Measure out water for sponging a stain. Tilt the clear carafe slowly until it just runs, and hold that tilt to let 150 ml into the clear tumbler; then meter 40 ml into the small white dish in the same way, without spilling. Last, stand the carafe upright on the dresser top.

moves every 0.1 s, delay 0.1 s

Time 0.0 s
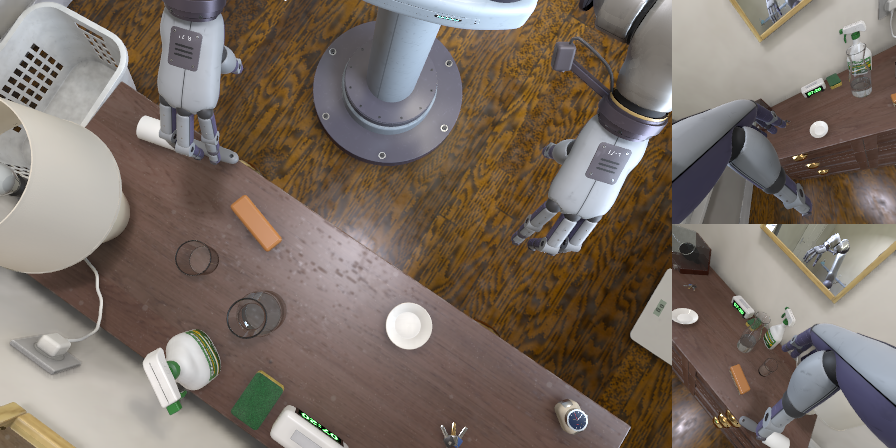C582 R465653310500600499472499404106t516488636i528615637m506616638r482616634 L571657284500600501528499596106t517512636i528385637m506384638r482384634

hold
L497503498500500502500
L492507495501499504500
L486512492501498507500
L480517488501497510500
L475523484502497513500
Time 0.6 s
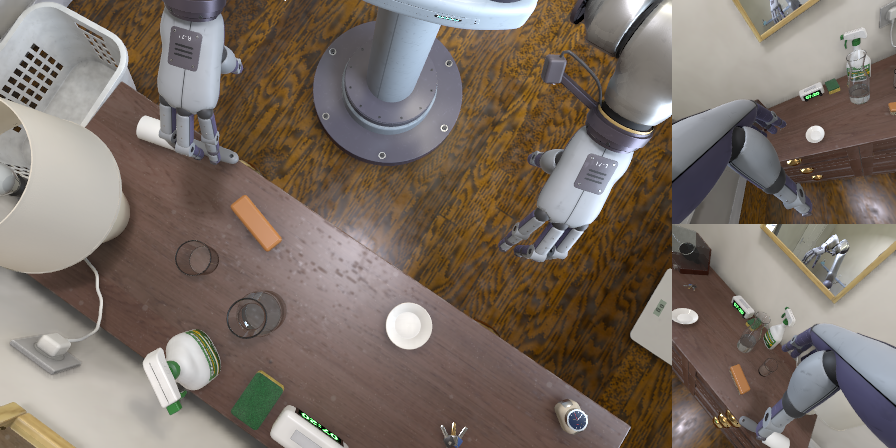C582 R465653310500600499472499404106t516488636i528615637m505616638r482616634 L565662281490600502526501597106t517512636i528385637m505384638r482384634

L469529481502496516500
L466531480502496518500
L465531480502496518500
L465532479502495518500
L465532479502495519500
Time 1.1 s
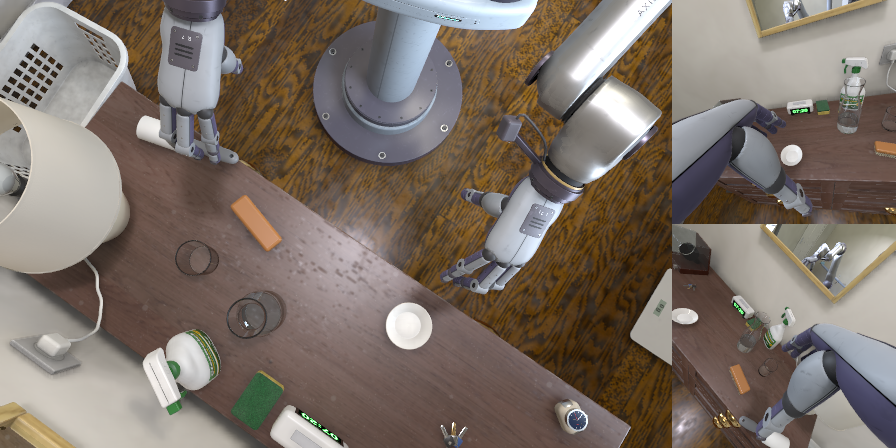C582 R465653310500600499472499404106t516488636i528615637m506616638r482616634 L545678270460591504518503598106t517512636i528385637m505384638r482384634

L465532479502495519500
L465532480501494518500
L464533480501494518500
L465534479501494518500
L465534480501494519500
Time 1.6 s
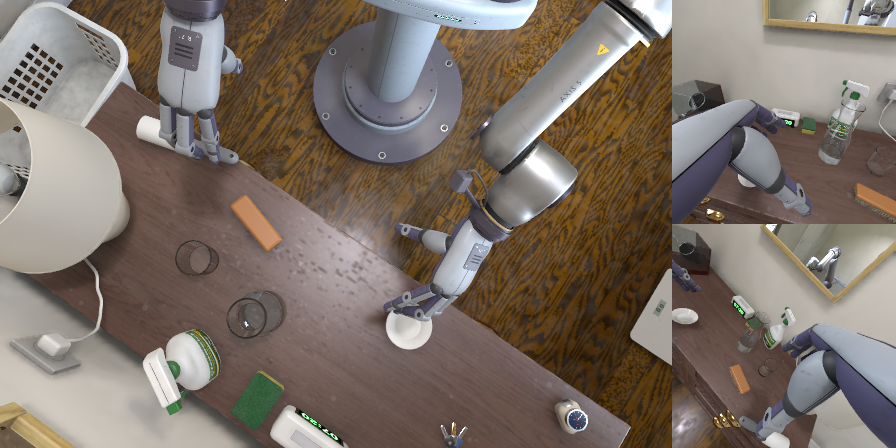C582 R465653310500600499472499404106t516488636i528615637m506616638r482616634 L525695259431573501506504600106t517512636i528385637m505384638r482384634

L464534481501494519500
L464533482501494518500
L464534482500493518500
L465533483500493518500
L464534484500493518500
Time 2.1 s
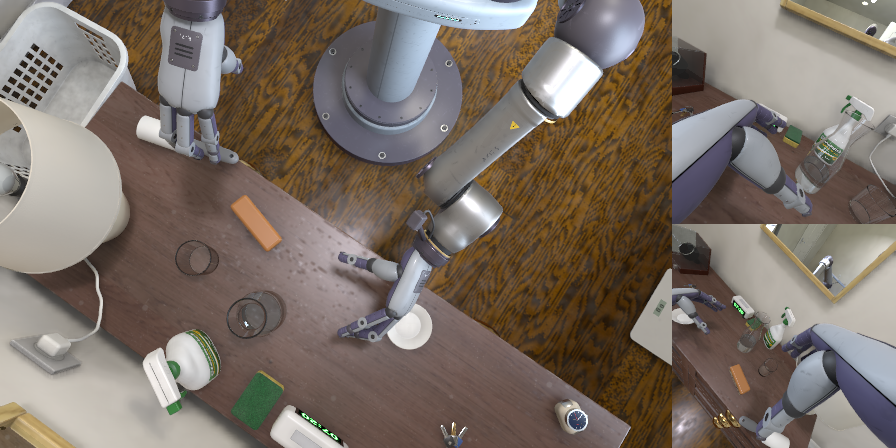C582 R465653310500600499472499404106t516488636i528615637m505616638r482616634 L505712249411546493493503600106t517512636i528385637m505384638r482384634

L467531486500494516500
L472525489500495514500
L479520491500496511500
L484514494499496508500
L491508496
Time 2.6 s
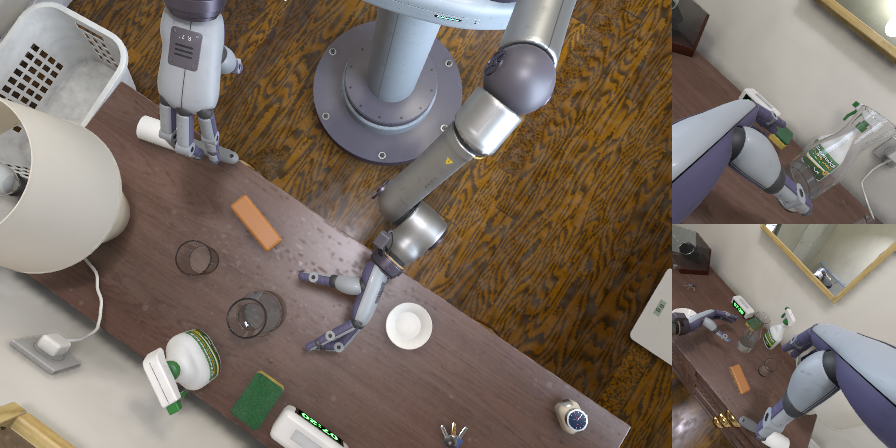C582 R465653310500600499472499404106t516488636i528615637m506616638r482616634 L491724242404524485484500599106t517512636i528385637m506384638r482384634

L496503499500499502500
hold
L500500500
hold
L496500500
L489501500m500501500r500501500
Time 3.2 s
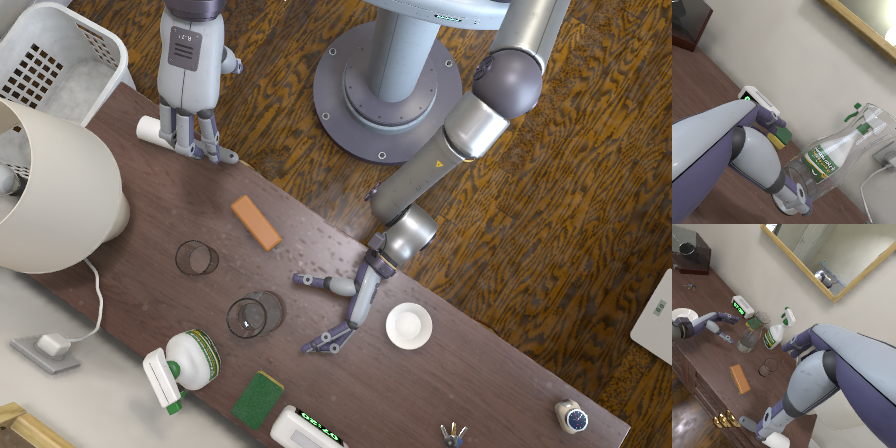C582 R465653310500600499472499404106t516488636i528615637m505616638r482616634 L489724242404522484484500599106t517512636i528385637m505384638r482384634

L480502500t500497501i500502501r500502500
L472503500t500492502i500504501m500502500r500503500
L467505500t500498500i500501500m500501500
L467505499t500491502i500506501m500505500r500503500
L470505499t500501500i500502500m500503500
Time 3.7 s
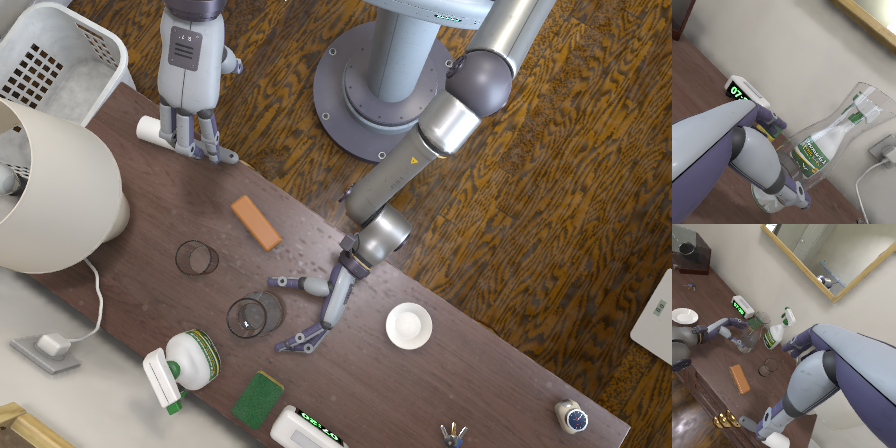C582 R465653310500600499472499404106t516488636i528615637m506616638r482616634 L475726242404523484484500599102t517506637i528389638m506387638r483388634

L475505499t500497500i500502500m500501500r500503500
L481504498t500492501i500504501m500501500
L486503498t500499500i500502500m500502500r500502500
L492502499t500493501i500506501m500505500
Lt500502499i500499499m500501500
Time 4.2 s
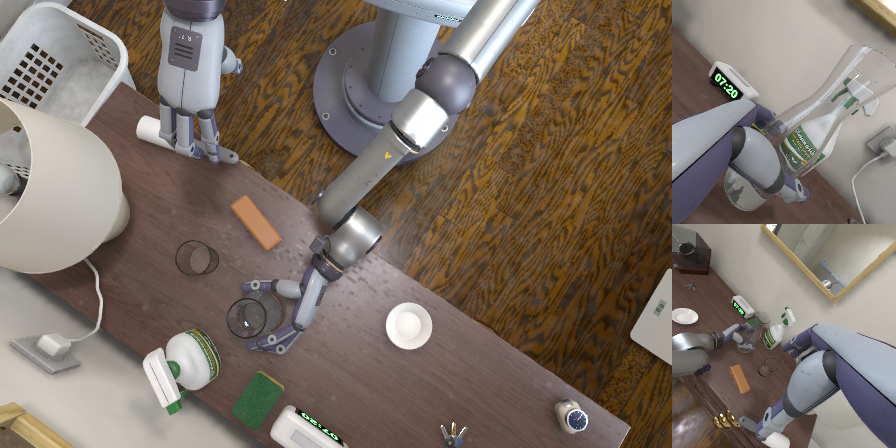C582 R465653310500600499472499404106t516488636i528615637m505616638r482616634 L465728241404523484484500599092t517501638i527394639m506391638r483391634

Lt500505499i500497499
Li500497499m500501500r500501500
Lt500499499i500504500m500505500r500505500
Lt500497499
Lt500497500i500505500m500505500r500505500
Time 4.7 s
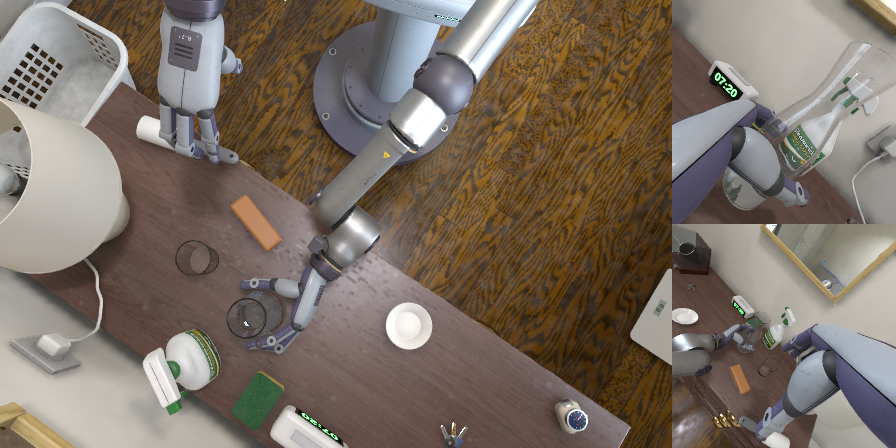C582 R465653310500600499472499404106t516488636i528615637m506616638r482616634 L465728241404522484484500599090t517502637i527396638m505395638r483395634

Lt500495500i500504500m500505500r500505500
Lt500495500i500504500m500505500r500505500
Li500505500m500505500r500505500
Lt500496500i500505500m500505500r500505500
Lt500495500i500499500m500505500r500505500
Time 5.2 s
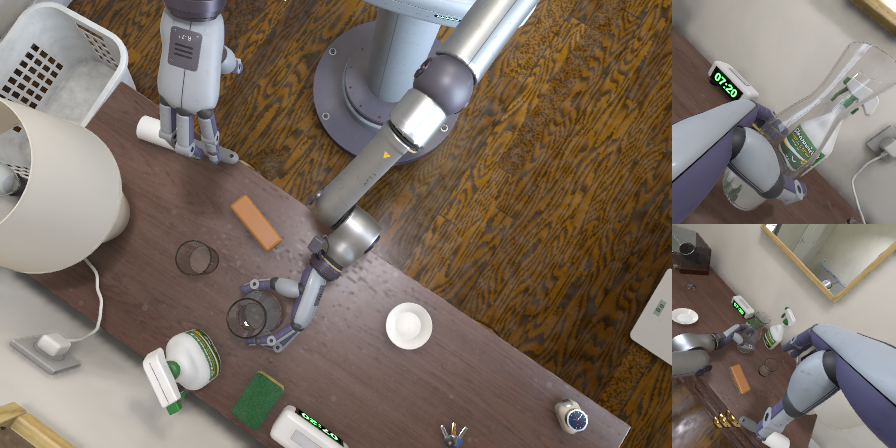C582 R465653310500600499472499404106t516488636i528615637m506616638r482616634 L465728241404522484484500599077t517496637i527402638m506403638r484402634

Lt500495500m500505500r500505500
Lt499500500m500505500r500500501
Lt499500500m500501500r500501500
Lt500486500i499508501m500503500
Lt502472498i499515500m500506499r500503500
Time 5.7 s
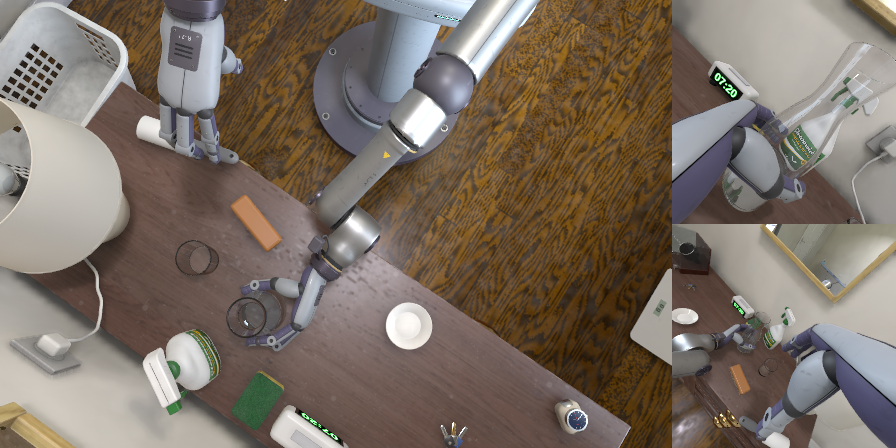C582 R465653310500600499472499404106t516488636i528615637m505616638r482616634 L465728241404523484484500599072t517493637i527402638m506406638r484404634

Lt502465495i499519499m500510498r500505500
L500500499t502468495m500511498r500506500
hold
Lr500506500
hold
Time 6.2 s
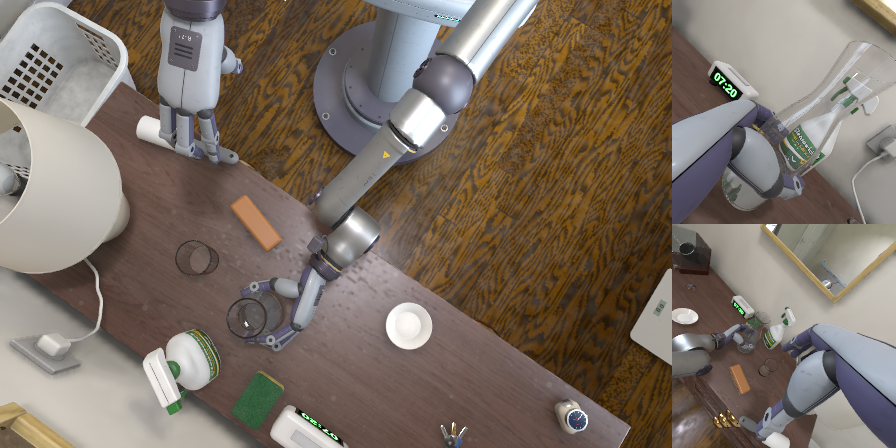C582 R465653310500600499472499404106t516488636i528615637m505616638r482616634 L465728241404523484484500599067t517489636i526405638m506407638r484404634

hold
L501497500499500499500
L501494500499500497500
L501490501497499496500
L501485501495499495500
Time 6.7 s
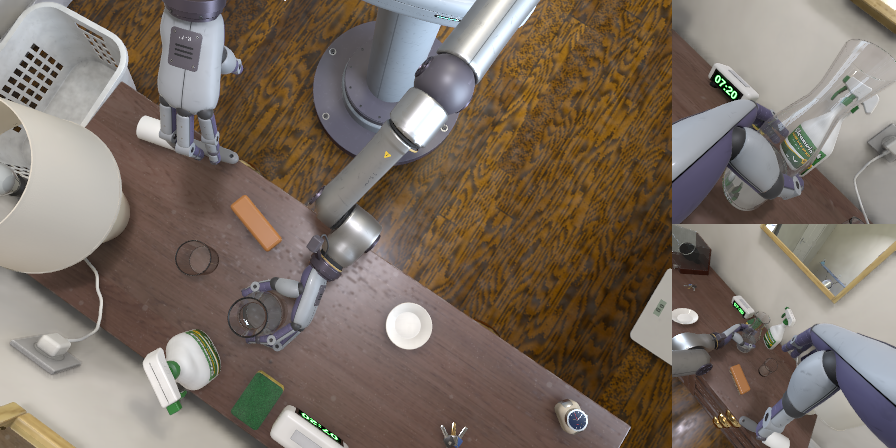C582 R465653310500600499472499404106t516488636i528615637m505616638r482616634 L465728241405526483483503598067t516489636i526405638m506407638r484404634

L502481501495499493500
L503479501494499492500
L503481503493498491500
L504486503493498490500
L503489503494498490500
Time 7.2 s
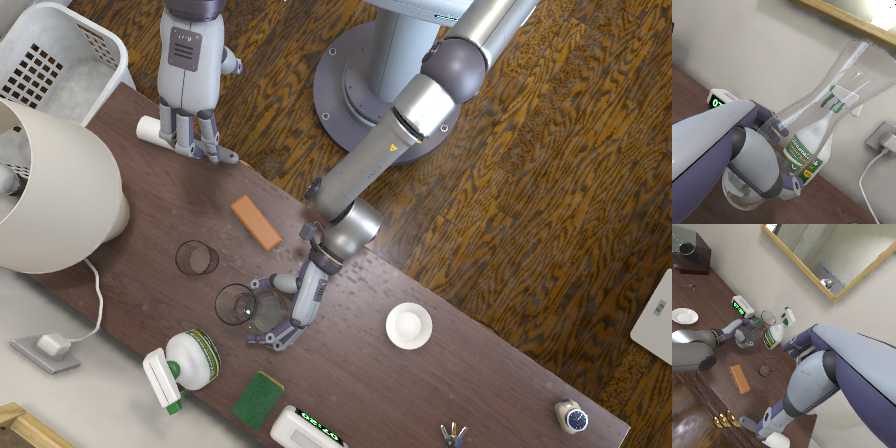C582 R465653310500600499472499404106t516488636i528615637m506616638r482616634 L467720242410537476482517597067t515489636i526405638m505407638r484404634

L504492503494498490500
L504494504493499489500
L504496504493499488500
L504498504493498488500t505469496i499514500
L503499504493497488500
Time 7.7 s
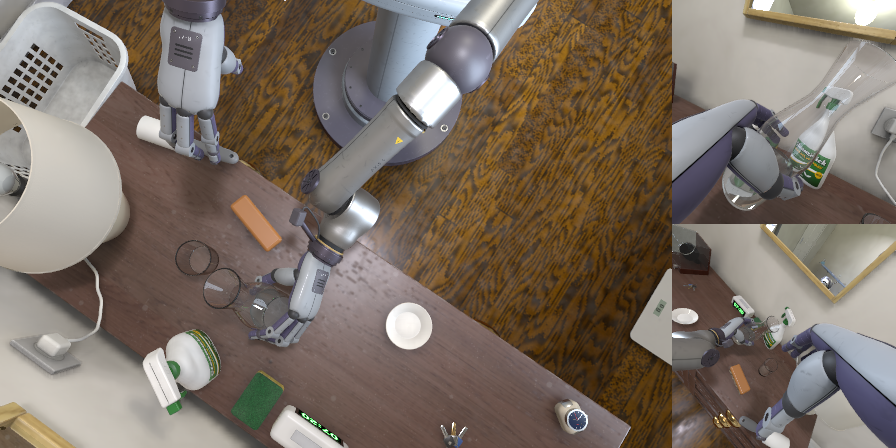C582 R465653310500600499472499404106t516488636i528615637m506616638r482616634 L469718244420550468483533593067t516489636i526405638m505407638r484404634

L504501504493497487500
L504501504493497487500
L504503504493497486500
L503503505493497486500
L503503505493497486500
